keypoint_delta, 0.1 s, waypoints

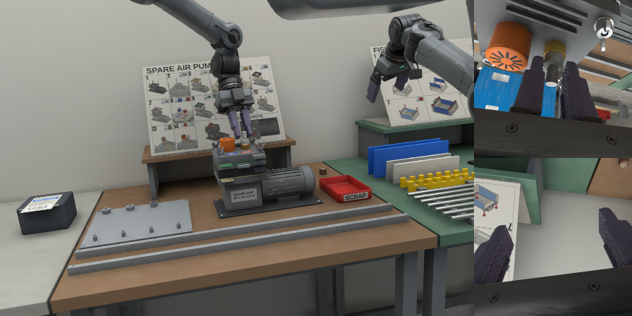R 429 133 1179, -2 79 61, -91 23 -34, 94. L -1 200 1066, 17 87 -47, 94 0 34, 22. Base. Camera 1268, -2 24 97, 100 9 0

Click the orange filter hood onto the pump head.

R501499501499502498499501498 L500497499500501502500502502 B500500500
